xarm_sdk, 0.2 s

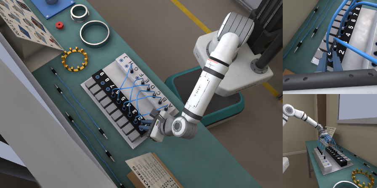R 615 265 117, 47 -47 -74, -71 -71 0, 13. Base. Camera 760 547 1195, -16 -35 -92, -93 37 2
arm.set_servo_cartesian([614.8, 265.0, 116.9, -180.0, -41.9, -44.9])
arm.set_gripper_position(98)
base.move(0.0, 0.0, 0.0)

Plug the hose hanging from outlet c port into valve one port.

arm.set_servo_cartesian([615.0, 265.0, 112.7, -180.1, -41.8, -44.8])
arm.set_gripper_position(0)
base.move(0.1, 0.0, 0.0)
